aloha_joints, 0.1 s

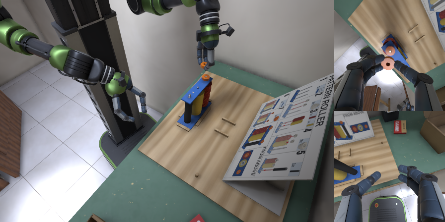R joints -23 -39 121 41 -35 72, 356 -101 170, 71 0 -70, 0 -100 0, 38, tips 0 -28 146, 12 27 147, -12 27 146. L joints 2 -16 131 21 -81 148, 398 195 241, 0 1 -100, 85 -53 0, 19, tips 0 18 144, 12 -18 146, -12 -19 146. Torso joints 834. Base. Camera 737 -283 687, -48 40 -78, 67 74 -4
[0.039, -0.286, 2.290, 0.370, -1.408, 2.590, 0.15, 0.000, 0.018, 0.144, 0.012, -0.018, 0.146, -0.012, -0.019, 0.146, -0.399, -0.681, 2.118, 0.716, -0.614, 1.251, 0.30, 0.000, -0.028, 0.146, 0.012, 0.027, 0.147, -0.012, 0.027, 0.146, 0.834, 0.000, 0.000, 0.000]

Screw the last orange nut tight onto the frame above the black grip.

[-0.193, -0.227, 2.242, 0.279, -1.368, 2.749, 0.03, 0.000, -0.004, 0.135, 0.012, 0.002, 0.138, -0.012, 0.002, 0.138, -0.398, -0.681, 2.118, 0.719, -0.615, 1.248, 0.30, 0.000, -0.028, 0.146, 0.012, 0.027, 0.147, -0.012, 0.027, 0.147, 0.834, 0.000, 0.000, 0.000]
